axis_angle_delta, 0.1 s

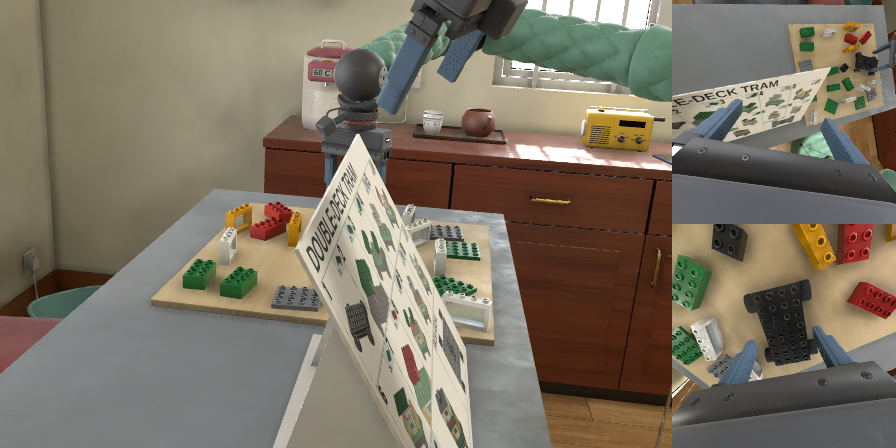R 732 -273 75, 0 0 -100, 81 -59 0, 77. L 789 305 349, 26 -42 -87, -67 -73 16, 110. Base. Camera 997 1031 440, -17 -94 -30, -99 16 5

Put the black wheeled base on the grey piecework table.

right position: 0.1 -0.1 -0.7
base: 0.0 0.0 0.0
